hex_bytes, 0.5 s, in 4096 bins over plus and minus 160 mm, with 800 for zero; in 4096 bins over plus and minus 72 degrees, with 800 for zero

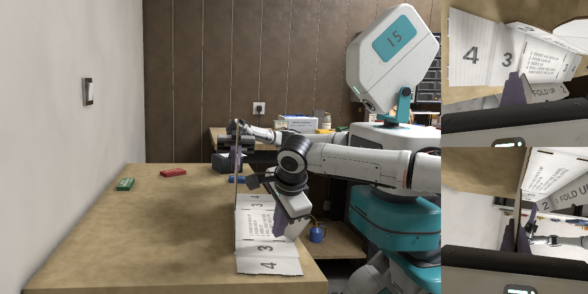R 51 248 1045, -4 33 -94, 100 1 -4, 2. L 150 354 805, 0 85 52, -35 -49 80, 0. Base. Camera 404, 0 18 98, 100 -2 0

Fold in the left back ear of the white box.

800800800800800800FFFCEC7336886E28979BEFFA800800800
